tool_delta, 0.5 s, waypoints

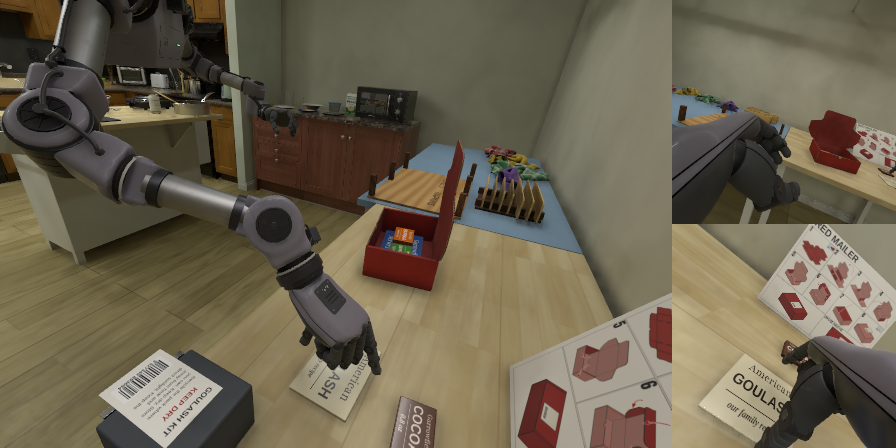R 31 377 323, 1 100 -1, 88 -1 -48, 71, tips 15 -12 123, 26 105 125, 5 43 74, -11 40 66, -27 37 59. L -187 196 1211, 24 50 -83, -96 26 -12, 33, tips 15 -23 124, 23 -71 125, 5 -71 125, -13 -71 122, -33 -72 109. Base. Camera 1241, 3 44 90, 100 -7 0

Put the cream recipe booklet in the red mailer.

R505500535498500501501t500500501i500500500m500500500r500500500l499500500 L500500500500500500501t500500500i500500500r500500500l500500500 B500500500
